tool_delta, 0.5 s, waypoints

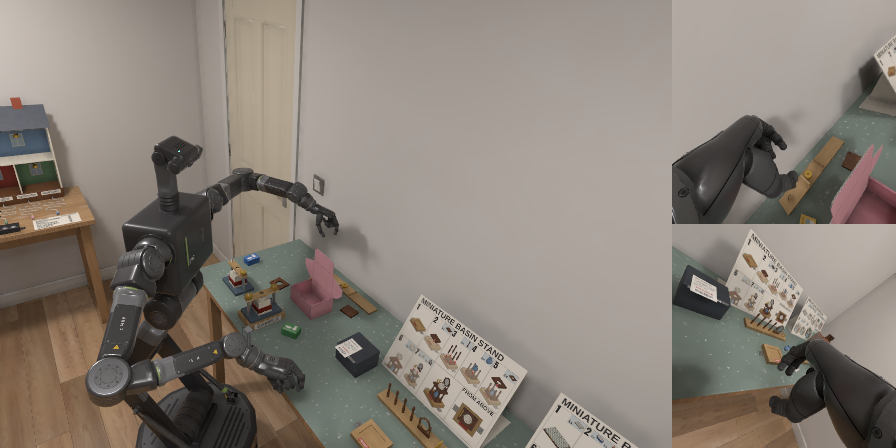R -56 1015 853, 33 94 -11, 94 -33 2, 40, tips 15 20 124, 24 74 125, 6 74 125, -10 40 66, -21 39 60. L 42 875 1551, 24 93 -27, -96 18 -21, 22, tips 15 -21 124, 15 -73 125, 7 -43 74, -10 -40 66, -22 -39 60. Base. Camera 1167, 4 47 88, 100 -8 0

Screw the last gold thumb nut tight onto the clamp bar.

R500500500500500500499t500500500m500500500r500500500l500500500 L440479681489516472499t500500500i500500500m500500500r500500500l501500499 B500500500
